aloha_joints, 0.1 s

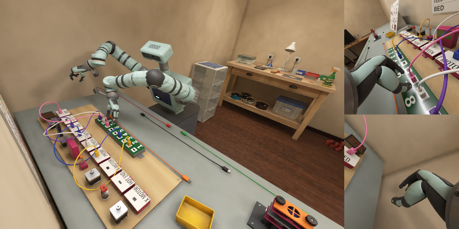R joints 157 84 -121 117 -151 111 -139, 578 -348 181, 9 -43 -90, 86 -42 28, 18, tips 12 18 105, 13 61 105, 5 37 62. L joints 141 26 -106 86 -125 127 -48, 571 21 67, 38 1 -93, 2 -100 -1, 18, tips 13 -18 104, 13 -60 105, 5 -37 62. Torso joints 87. Base. Camera 918 703 565, -68 -52 -51, -66 74 12
[2.466, 0.453, -1.847, 1.502, -2.190, 2.212, -0.832, 0.22, 0.013, -0.018, 0.104, 0.013, -0.060, 0.105, 0.005, -0.037, 0.062, 2.747, 1.468, -2.114, 2.036, -2.636, 1.932, -2.421, 0.23, 0.012, 0.018, 0.105, 0.013, 0.061, 0.105, 0.005, 0.037, 0.062, 0.087, 0.000, 0.000, 0.000]

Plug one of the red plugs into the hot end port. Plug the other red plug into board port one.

[2.517, 0.495, -1.844, 1.570, -2.184, 2.251, -0.902, 0.23, 0.013, -0.018, 0.104, 0.013, -0.060, 0.105, 0.005, -0.036, 0.062, 2.747, 1.467, -2.113, 2.035, -2.634, 1.932, -2.422, 0.22, 0.012, 0.018, 0.104, 0.013, 0.061, 0.105, 0.005, 0.037, 0.062, 0.087, 0.000, 0.000, 0.000]
